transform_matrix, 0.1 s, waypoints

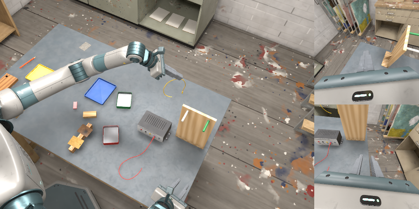R 610 -354 157, 74 27 -62, 35 -94 0, 30. L 855 32 312, 66 -39 -64, -50 -86 0, 0. Base. Camera 283 -553 1323, 33 43 -84, 83 -55 5
right matrix: 0.580 0.346 0.738 0.610 0.211 -0.938 0.274 -0.354 0.787 -0.003 -0.617 0.157; gripper: 0.030
left matrix: 0.556 -0.504 0.661 0.855 -0.322 -0.864 -0.387 0.032 0.767 0.003 -0.642 0.312; gripper: 0.000
base: 0.000 0.000 0.000

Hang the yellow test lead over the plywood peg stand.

right matrix: 0.582 0.351 0.733 0.610 0.217 -0.936 0.276 -0.355 0.784 -0.002 -0.621 0.156
left matrix: 0.540 -0.546 0.640 0.778 -0.351 -0.837 -0.419 -0.014 0.765 0.001 -0.644 0.319
